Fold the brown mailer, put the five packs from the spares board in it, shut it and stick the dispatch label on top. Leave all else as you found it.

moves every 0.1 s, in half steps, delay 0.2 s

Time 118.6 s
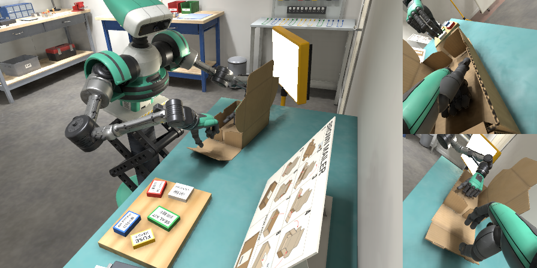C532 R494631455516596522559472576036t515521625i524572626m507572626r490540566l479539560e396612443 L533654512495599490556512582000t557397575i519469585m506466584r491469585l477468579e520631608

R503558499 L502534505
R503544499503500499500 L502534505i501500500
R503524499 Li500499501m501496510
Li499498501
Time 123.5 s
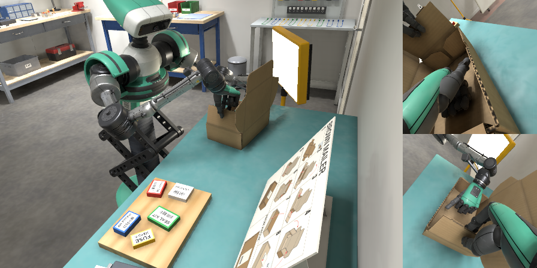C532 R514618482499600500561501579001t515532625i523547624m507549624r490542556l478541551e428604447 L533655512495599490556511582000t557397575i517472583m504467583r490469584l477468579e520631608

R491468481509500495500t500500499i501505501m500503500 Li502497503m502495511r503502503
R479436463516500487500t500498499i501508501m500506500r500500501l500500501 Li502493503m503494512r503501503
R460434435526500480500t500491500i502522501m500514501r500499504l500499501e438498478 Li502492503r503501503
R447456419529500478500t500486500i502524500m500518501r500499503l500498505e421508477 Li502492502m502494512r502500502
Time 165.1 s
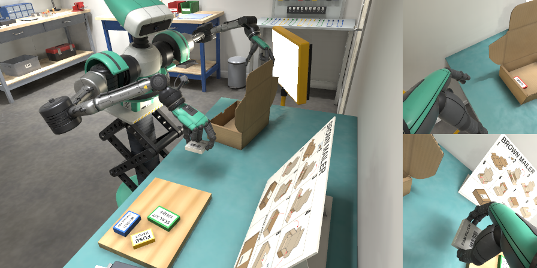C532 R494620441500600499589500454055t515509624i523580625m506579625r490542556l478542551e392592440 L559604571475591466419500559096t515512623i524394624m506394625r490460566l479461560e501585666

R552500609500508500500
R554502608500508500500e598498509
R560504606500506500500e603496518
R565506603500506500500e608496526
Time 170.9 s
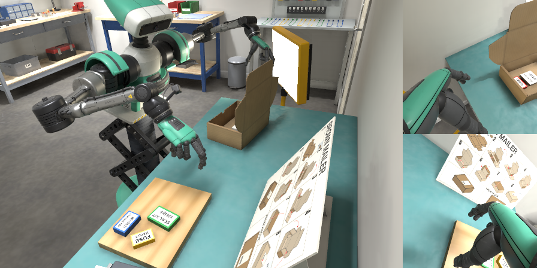C532 R481621411500600501583500444087t515496624i523598625m507598625r490540566l478539559e380592443 L559604571475591466419500558096t515512623i524394624m506394625r490460566l479461560e501585666

R451504390e498492499
R450504392
R452502397
R458504410
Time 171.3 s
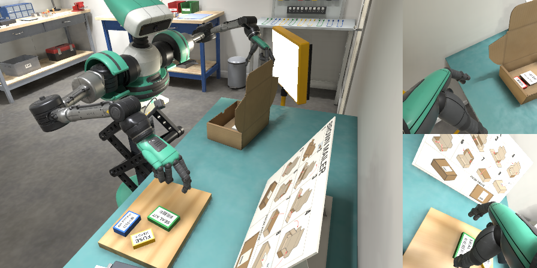C532 R471622389500600500583500444087t515496624i523598625m507598625r490540566l478539559e379591443 L559604571475591466419500558096t515512623i524394624m506394625r490460566l479461560e501585666

R474502443
R490500478
hold
hold
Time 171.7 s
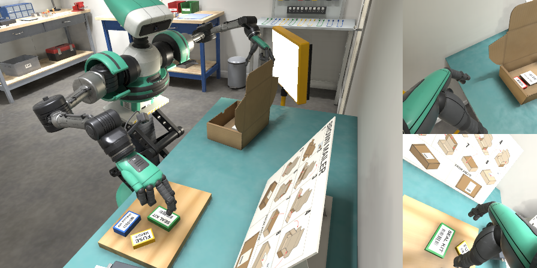C532 R466623376500600500583500445087t515496624i523598625m507598625r490540566l478539559e382592442 L559604571475591466419500558096t515512623i524394624m506394625r490460566l479461560e501585666

hold
R507536525500498500500
R515574547
R514594549
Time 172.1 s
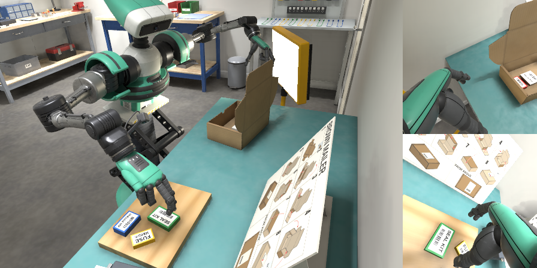C532 R467627379500600500584500445087t515496624i523598625m507598625r490540566l478539559e381592442 L559604571475591466419500559096t515512623i524394624m506394625r490460566l479461560e501585666

R509584530
R503566512500498500500
R501544503
R501520498
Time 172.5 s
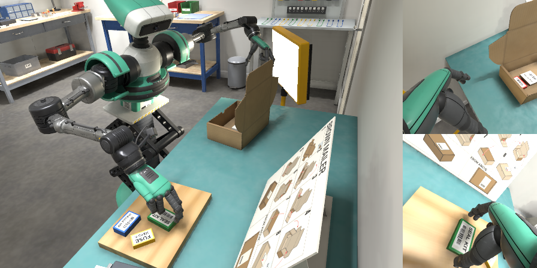C532 R468642385500600500584500446087t515496624i523598625m507598625r490540566l478539559e377594444 L559604571475591466419500559096t515512623i524394624m506394625r490460566l479461560e501585666

hold
hold
hold
Rt500507500i500494500m500494500
Rt500512500i500489500m500489500
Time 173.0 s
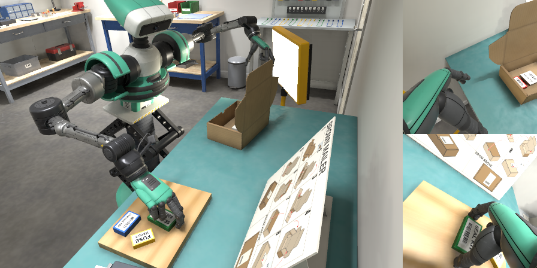C532 R468644385500600500584500446088t515495624i523598625m507598625r490540566l478539559e377595444 L559604571475591466419500559096t515512623i524394624m506394625r490460566l479461560e501585666

Rt500513500i500488500m500488500
Rt500513500i500488500m500488500
Rt500505501i500499500m500499500l501500500
Rt501512500i500498500m499498499r500500498l501500499
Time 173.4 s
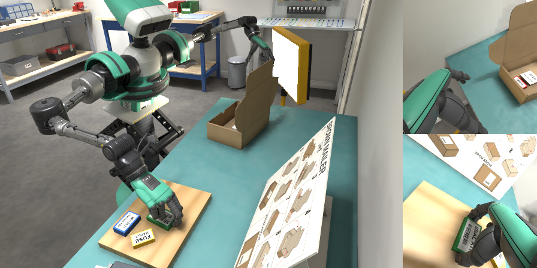C532 R468644385500600500584500446071t515502624i524587625m507587626r490540566l478539559e377595444 L559604571475591466419500558096t515512623i524394624m506394625r490460566l479461560e501585666

Rt501520500i500495500m499495499r500500497l501500497
Rt501521500i499492500m500492499
Rt501521499i499490500m500490499r500500497l501500497
Rr500500497
Rl500500498
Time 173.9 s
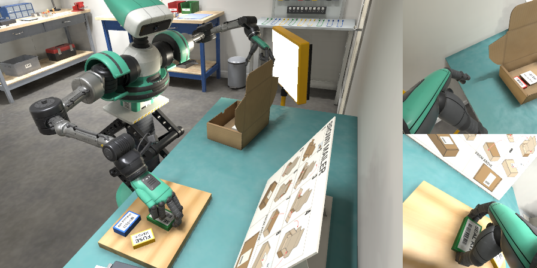C532 R468644385500600500584500446070t515504624i523588625m506588625r490540563l479539556e377595444 L559604571475591466419500559096t515512623i524394624m506394625r490460566l479461560e501585666

Rr500500497l500500498
hold
R500500500r500501497l500501498
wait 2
R500476500r500501499l500501499
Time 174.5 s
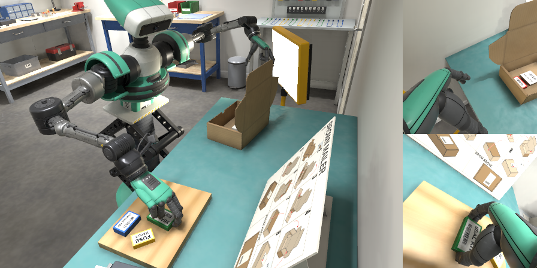C532 R468644385500600500584500446070t515504624i523588625m506588625r490541558l479540552e377595444 L559604571475591466419500558096t515512623i524394624m506394625r490460566l479461560e501585666

R500432500
R503398508
R509396521r499501499l500501499
R520424545500502500500
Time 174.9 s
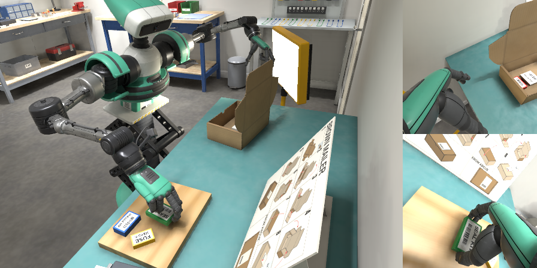C532 R468633385500600500584500446069t515504624i523588625m506588625r490541557l478541552e377593443 L559604571475591466419500558096t515512623i524394624m506394625r490460566l479461560e501585666

R535458576
R547484600
R554492609
R554494609503500499500e515496495
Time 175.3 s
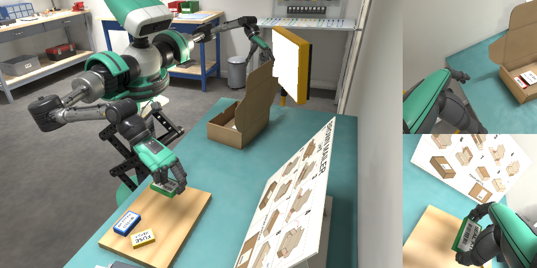C532 R474622398500600499583499445069t515504624i523588625m506588625r490542556l478542551e377592443 L559604571475591466419500559096t515512623i524394624m506394625r490460566l479461560e501585666

R554494609503502499500e525496493
R552492609e532498492
R551492611e543502490
R552492609e548502490
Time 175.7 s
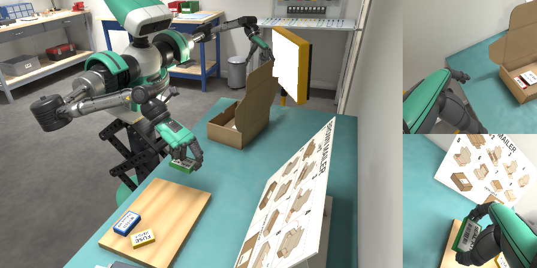C532 R486621423500600500583499444069t515504624i523588625m506588625r490542556l478542551e381592442 L559604571475591466419500559096t515512623i524394624m506394625r490460566l479461560e501585666

R552494609
R552496609502502501500
R554496609
R553500611
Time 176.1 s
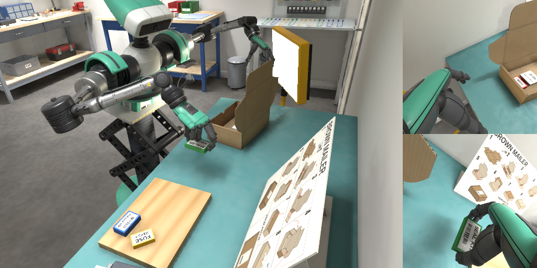C532 R495620442500600500582500443069t515504624i523588625m506588625r490542556l478542551e392592440 L559604571475591466419500559096t515512623i524394624m506394625r490460566l479461560e501585666

R551500611e584498503
R552502609e592498508
R558504605e598496515
R563512603502502501500e605502525
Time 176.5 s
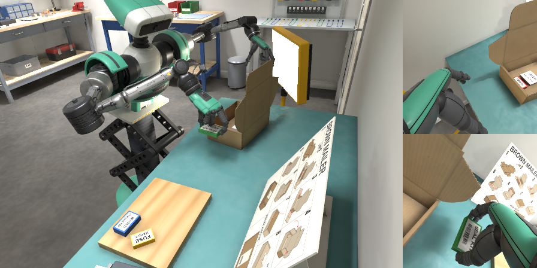C532 R505620464500600500582500443069t515504624i523588625m506588625r490542556l478542551e410592441 L559604571476591466419500558096t515512623i524394624m506394625r490460566l479461560e501585666

R566510600t500520499r500501499e603498533
R564524594e597506539
R561540587e585514540
R548564566e560524534
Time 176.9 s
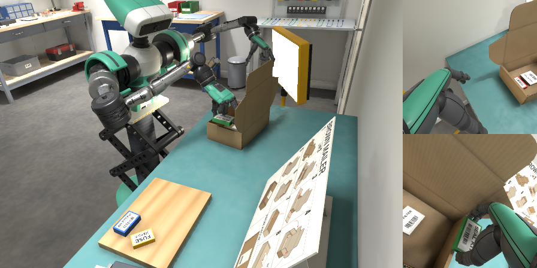C532 R519624486499600500581500442069t515504624i523588625m506588625r490543556l478542551e430593447 L559604571475591466419500559096t515512623i524394624m506394625r490460566l479461560e501585666

R528590538e527538518
R512598514e504542506
R501590503e495540502
R500562500e493526501
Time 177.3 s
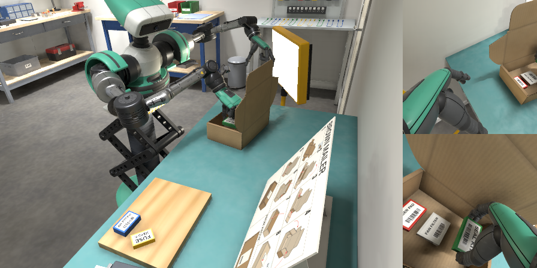C532 R524639493499600500581500442069t515504624i523588625m506588625r490543556l478542551e439599452 L559604571475591466419500559096t515512623i524394624m506394625r490460566l479461560e501585666

R498536499
R500514500
hold
hold
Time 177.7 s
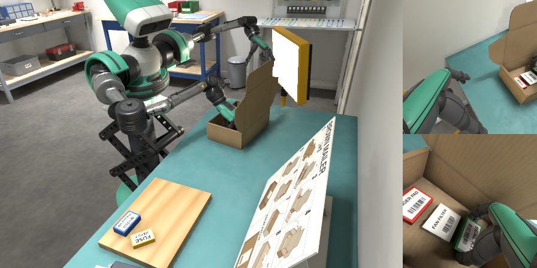C532 R524648493500600500581500442069t515504624i523588625m506588625r490543556l478542551e438603452 L559604571475591466419500558096t515512623i524394624m506394625r490460566l479461560e501585666

R498500499
hold
Rt501515500i500493500m500493499
Rt500505500i500498500m500498500
R500500500t500499500i500501500m500501500
Rt500499500i500501500m500501500
Rt500499500i500502500m500502500
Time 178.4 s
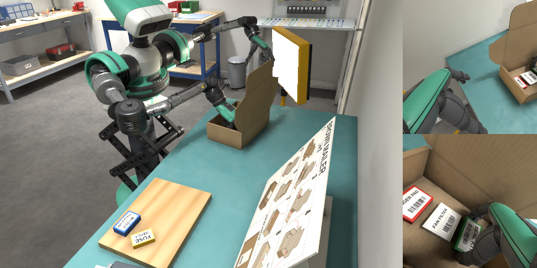C532 R524648493500600500581500442071t514503624i524589625m506589625r490543556l478542551e438603452 L559604571475591466419500559096t515512623i524394624m506394625r490460566l479461560e501585666

Rt500498500i500502500m500502500
Rt500496500i500504500m500504500r500499501l500499501
Rr500499502l501497503
Rt501498500r500500505l501497504
Rt501500500i500501500r500499504l501499505
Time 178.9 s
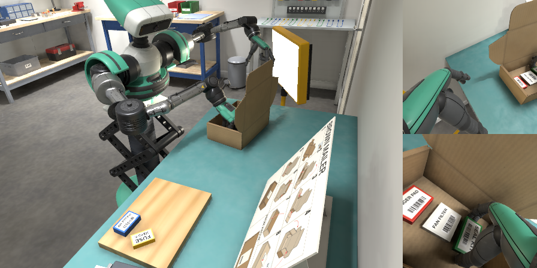C532 R524648493500600500581500442081t514498624i524594625m507594625r490542557l478541552e438603452 L559604571475591466419500559096t515512623i524394624m506394625r490460566l479461560e501585666

Rt500501500r500499507l500500504
hold
R500492500r500499504l500500502
R500452500
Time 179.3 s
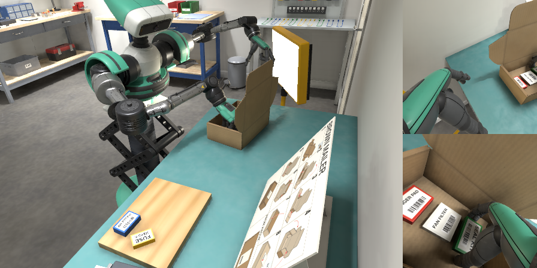C532 R524648493500600500581500442081t515499624i524594625m507594625r490541565l478539557e438603452 L559604571475591466419500558096t515512623i524394624m506394625r490460566l479461560e501585666

R496410498l501500502
R487394486500502500500
R475408468500506500500e479458483
R456432440500510500500e452468469
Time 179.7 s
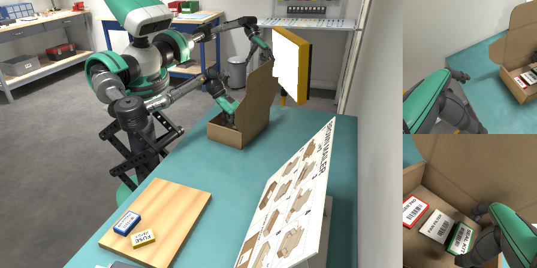C532 R524634492500600500581500442081t515499624i524594625m507594625r490540566l479539559e438598452 L559604571475591466419500559096t515512623i524394624m506394625r490460566l479461560e501585666

R441452419500514500500e432478465
R433462407500514500500e416488462
R432464404500514500500e415488471
R435478401499514502500e413494474
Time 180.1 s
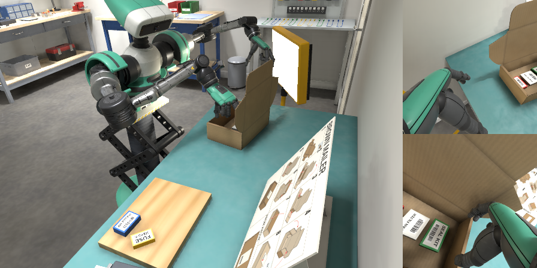C532 R512622475501600500575499434081t515499624i524594625m507594625r490540566l479539559e425593445 L559604571475591466419500559096t515512623i524394624m506394625r490460566l479461560e501585666

R444488396499514502500e415496481
R447498393499514502500e419500485
R448498391500512500500e417498491
R446502391500512500500
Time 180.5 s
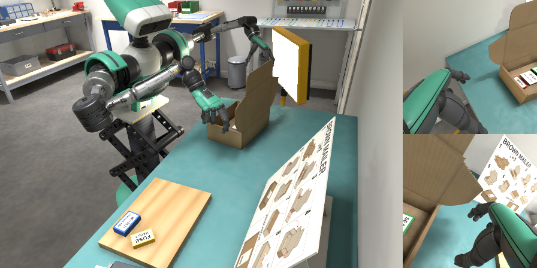C532 R501620455500600500569500427081t515499624i524594625m507594625r490540566l479539559e408592441 L559604571475591465419500559096t515512623i524394624m506394625r490460566l479461560e501585666

R446498391500512500500
R444502392500512500500
R443502393500512500500
R443502393498512499500
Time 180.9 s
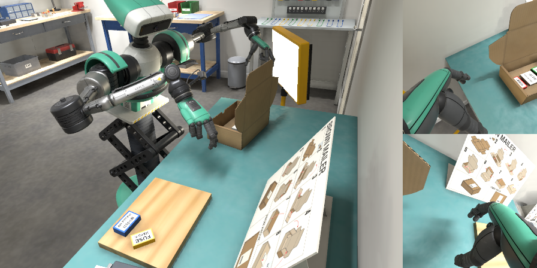C532 R491620436500600500564500423081t515499624i524594625m507594625r490540566l479539559e393592440 L559604571475591465419500558096t515512623i524394624m506394625r490460566l479461560e501585666

R442502395497512501500
R440502394499512502500
R440504396500512500500
R440502394498512499500
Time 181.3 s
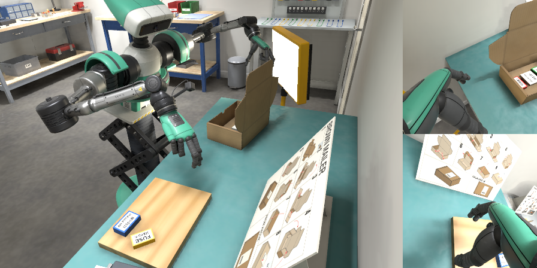C532 R480621414500600500557500418081t515499624i524594625m507594625r490540566l479539559e383592442 L559604571475591466419500558096t515512623i524394624m506394625r490460566l479461560e501585666

R440502394498512499500
R440504394500512500500
R441504397500512500500
R442502395498512499500
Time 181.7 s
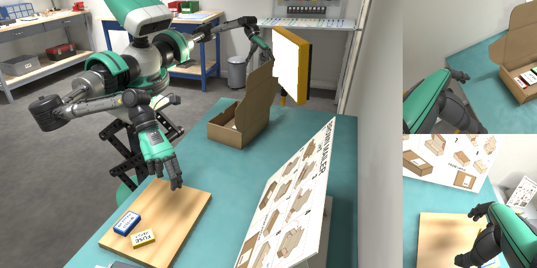C532 R467622391500600501550500413081t515499624i524594625m507594625r490540566l479539559e377592443 L559604571475591466419500558096t515512623i524394624m506394625r490460566l479461560e501585666

R441502397497512501500e506492496
R440504396499512502500
R444500400498512499500
R460502429498508499500
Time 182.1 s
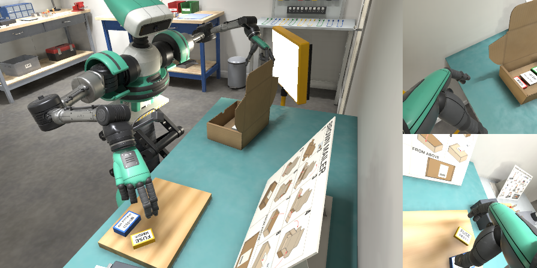C532 R455622370500600501542501409081t515499624i524594625m507594625r490540566l479539559e378591443 L559604571475591466419500558096t515512623i524394624m506394625r490460566l479461560e501585666

R481500464
R494500489
hold
R502498501500502500500
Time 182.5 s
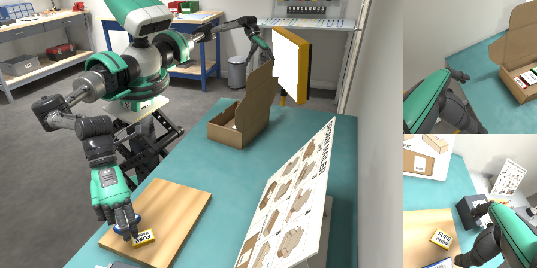C532 R451623362500600500540500409081t515499624i524594625m507594625r490540566l479539559e381591442 L559604571475591466419500558096t515512623i524394624m506394625r490460566l479461560e501585666

hold
hold
R506512507t500507500i500494500m500494500
R512526512t500513500i500488500m500489500
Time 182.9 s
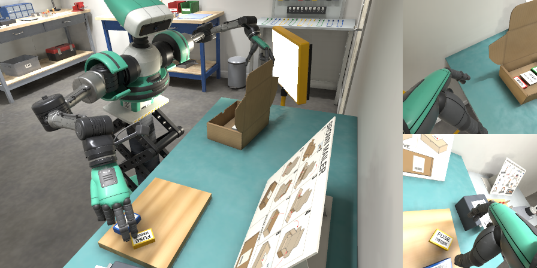C532 R452623362500600500539500408081t515499624i524594625m507594625r490540566l479539559e381591442 L559604571475591466419500558096t515512623i524394624m506394625r490460566l479461560e501585666

R515534515t500513500i500488500m500488500
R515534515t500503500i500499500m500499500
R515532515t501508500i500497500m500496500r500500499l500500499
R513532514t500503500i500496500m500496500r500500501l500499500
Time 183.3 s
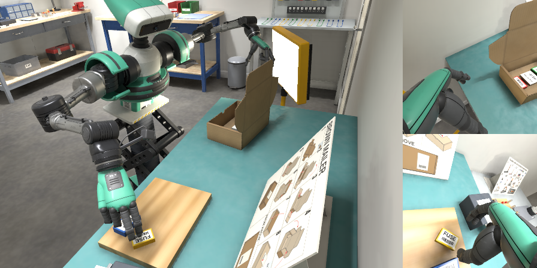C532 R454628365500600500539500408058t515511624i524583625m506584625r490540566l479539559e380592442 L559604571475591466419500559096t515512623i524394624m506394625r490460566l479461560e501585666

R513532514500498500500t500504500i500496500m500496500r500501500
R513536514r500500501l500500501
R511548509t500504500i500498500m500498500r500500499
R505558504t501510499i500495499m500495499r500500498l501501498
